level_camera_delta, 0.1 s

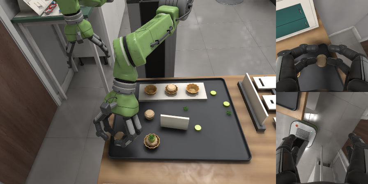R -235 427 592, 0 100 0, -95 0 -31, 126, tips 18 -74 147, 18 74 147, -18 74 147, -18 -74 147. L -111 477 256, -26 82 -52, -90 0 45, 20, tips 18 20 130, 18 -16 129, -18 -20 130, -18 20 131. Base. Camera 1413, -7 73 67, 100 10 0

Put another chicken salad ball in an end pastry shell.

R500500501500500500500 L521488541501500499501t500500500i500500500m500503499r500497499 B500500500
